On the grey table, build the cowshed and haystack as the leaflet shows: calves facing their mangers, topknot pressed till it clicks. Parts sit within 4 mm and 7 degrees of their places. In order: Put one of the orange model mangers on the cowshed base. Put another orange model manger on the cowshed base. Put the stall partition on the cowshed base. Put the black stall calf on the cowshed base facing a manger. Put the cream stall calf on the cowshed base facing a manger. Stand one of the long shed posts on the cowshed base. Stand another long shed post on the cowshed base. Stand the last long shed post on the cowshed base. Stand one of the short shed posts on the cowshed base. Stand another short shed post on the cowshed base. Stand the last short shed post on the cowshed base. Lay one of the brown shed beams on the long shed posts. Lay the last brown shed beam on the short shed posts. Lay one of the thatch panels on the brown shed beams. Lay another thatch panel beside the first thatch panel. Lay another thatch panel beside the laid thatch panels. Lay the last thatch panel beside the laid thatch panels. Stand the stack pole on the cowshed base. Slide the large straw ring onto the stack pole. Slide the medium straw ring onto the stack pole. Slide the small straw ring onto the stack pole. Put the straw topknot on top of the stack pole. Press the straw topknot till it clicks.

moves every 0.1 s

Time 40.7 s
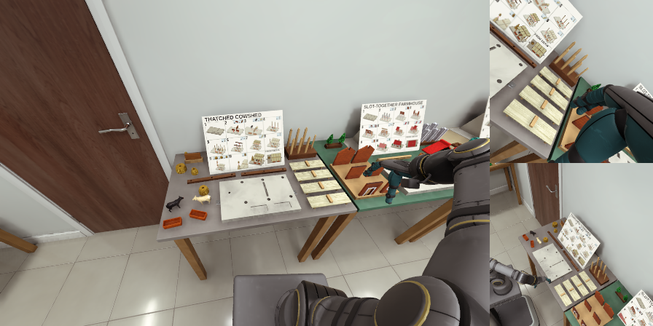C543 R598592326500600500498500600081t513490603i520589604m505590605e545549247

R500500501
hold
Ri501500500
Rm501500500
Ri502500500m502500500
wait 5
R500500502
R498501505499500501500
R493503512498500501500
R487506521496500502500
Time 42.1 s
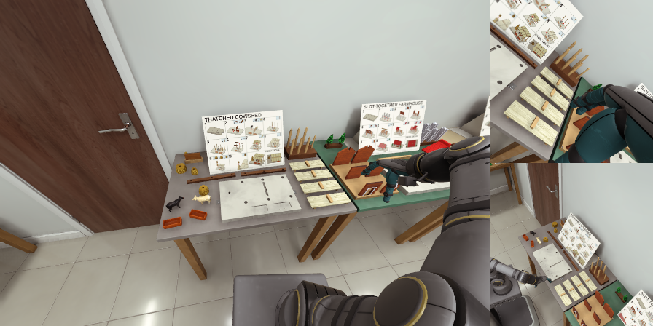C543 R597593328499600499498501600081t513490603i520589604m505590605e545549248

R480509530495500503500e508498514
R472511539494500504500e509498519
R462514546493499503500e508498524
R451516553492499503500e504499530
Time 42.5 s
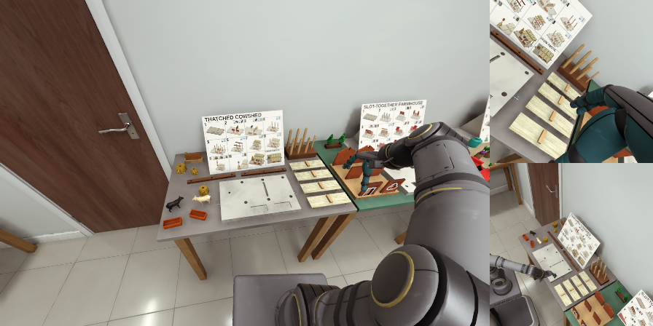C543 R587597340496600492497508600081t513490603i520589604m505590605e547548254

R439519556491499502500e500500534
R427520558492500501500
R413522557492499499500
R400524553494499498500
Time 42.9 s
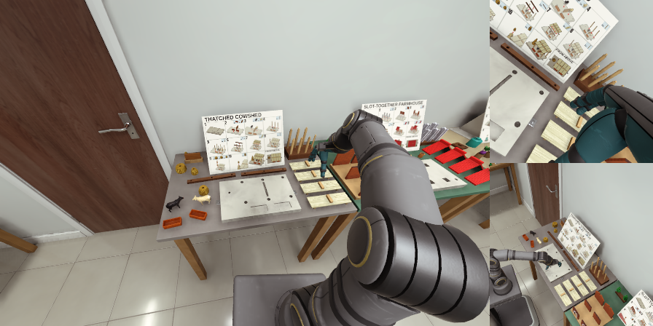C543 R563603358495598481496518598081t513490603i520589604m505590605e546548265

R388526547495498497500e470506536
R377527537498498496500e461508531
R367526524500497495500e453510524
R362525511503496495500e449512514
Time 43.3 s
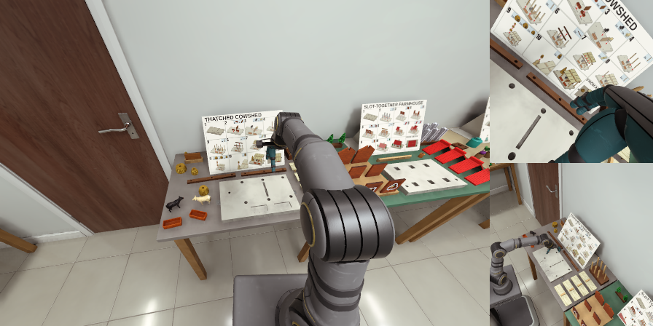C543 R524612370501598478495522597081t513490603i520589604m505590605e535551276

R359525496505495496500e447514506
R360525482507494498500e447516497
R365524469508493499500e448517488
R373523457509492501500e452517481
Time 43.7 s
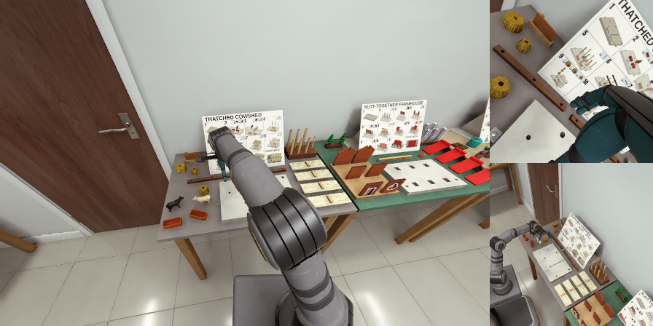C543 R479620364506599485489515598081t513490603i520589604m505590605e518556277

R384521449509492502500e457517476
R397519444508492503500e463516473
R411516443507492504500e469515472
R426514446506493504500
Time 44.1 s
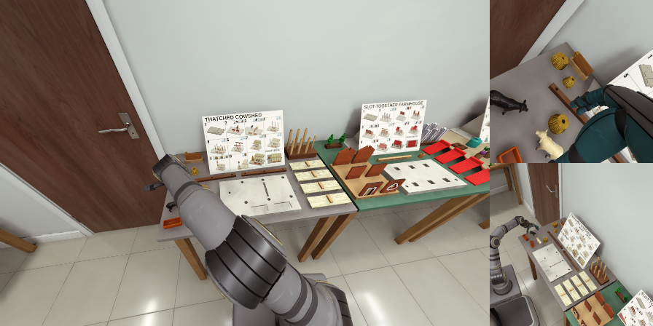C543 R445626347504600495480506598081t513490603i520589604m505590605e505561269

R441511452506494504500
R456509461504495504500
R471506472503496503500
R485503484
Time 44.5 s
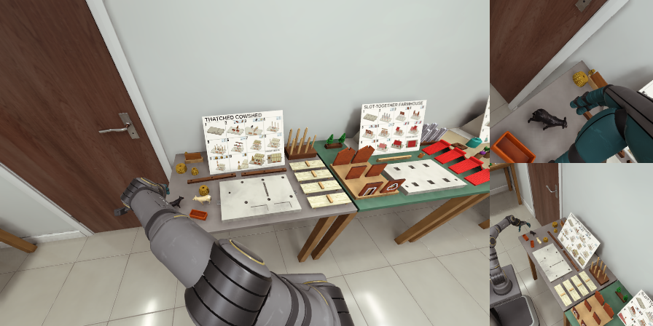C543 R431629335501600500475500597081t513490603i520589604m505590605e500565262

hold
R499500499
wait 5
R502499501
hold
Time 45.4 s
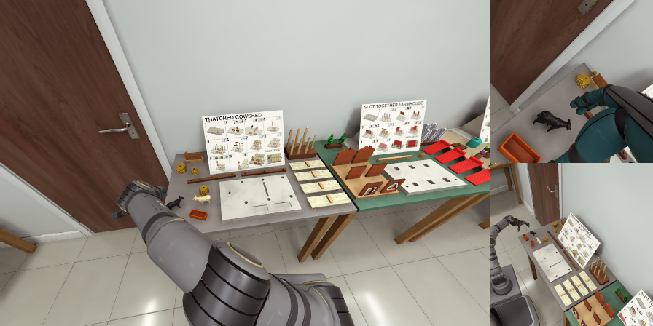C543 R430630334500600500474500597081t513490603i520589604m505590605e499565261

hold
R502499501
hold
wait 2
R501506501t500503501i500494501m500497500
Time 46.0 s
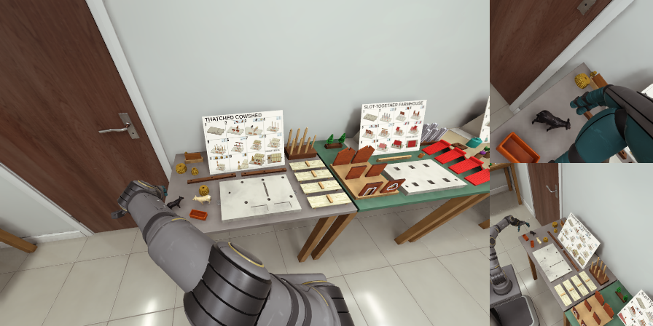C543 R430630334500600500474500597081t513490603i520589604m505590605e499565261

R501514501t500508501i500488501m500491500
R501527500t500511501i500486501m500488500
R500537500t500512500i500488500m500488500
R500536500t500511500i500489500m500488500
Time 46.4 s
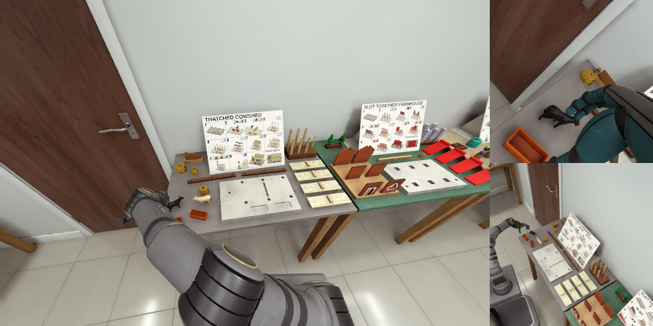C543 R430638334500600500474500597061t513502605i520573606m505577605e497567261

R501529501t500511500i500495500m500488500
R501517501t500506500i500496500m500495500
R501508501500500501500t500505500i500497500m500495500
Rt500502500i500499500m500499500
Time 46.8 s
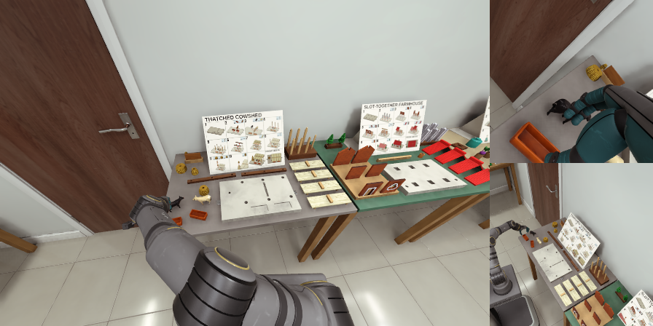C543 R430644334500600500474500597045t513510605i520567606m505568605e495569261

Rt500510499i500495499m500494499
Rt499500500i500499500m500499500
Rt500508499i500495499m500495499
R501503500t500498500i500501500m500501500
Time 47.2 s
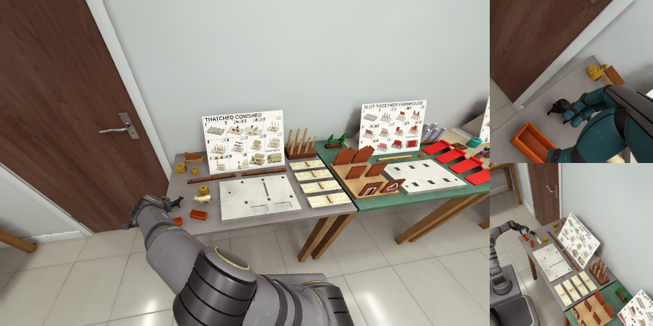C543 R430644334500600500474500597036t513515604i520564605m505564605e495569261

R502509500
R502521500
R502533501
R502538501t500502500i500499500m500499500
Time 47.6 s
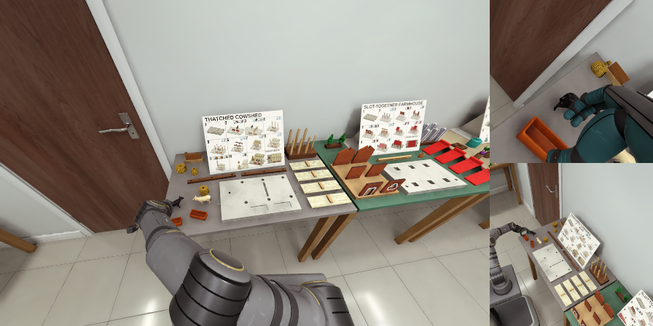C543 R430652334500600500474500597040t513513604i520566605m505566605e493571261

R501533501500499500500t501508500i500496500m500497500
R501523500t500505500i500495500m500496500
R501512500t500504500m500496500
Rt500503500i500496500m500496500
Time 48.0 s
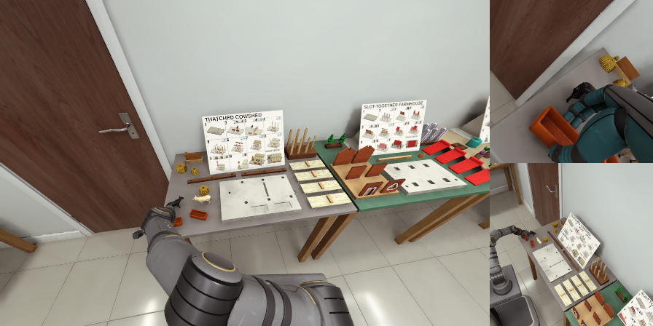C543 R430659334500600500473500596030t513518604i520561605m505562605e490575262

Rt500503500i500496500m500496500
Rt500503500i500496500m500496500
Rt500499500i500501500m500498500
Rt500505499i500498500
Rt501512497i499495499m500496499
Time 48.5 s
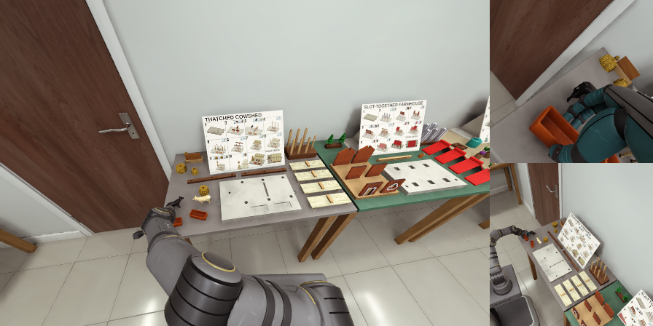C543 R430659334500600500473500596028t513519604i520559605m505559605e490575262

Rt501517496i499492499m500494498
Ri499493498
Rt501516496i499491498m500492497
Rt501515496
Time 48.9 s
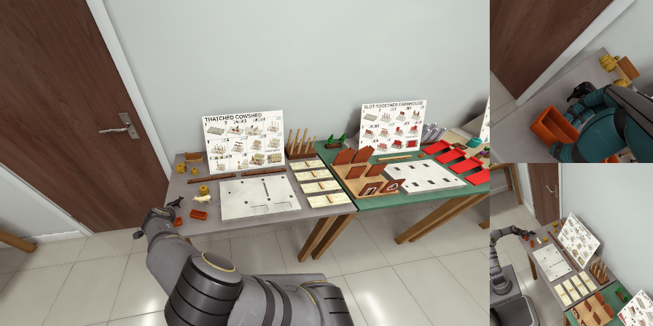C543 R430659334500600500473500596025t513521604i520559605m506559605e490575262

hold
hold
R501491501
R504480501499500500500
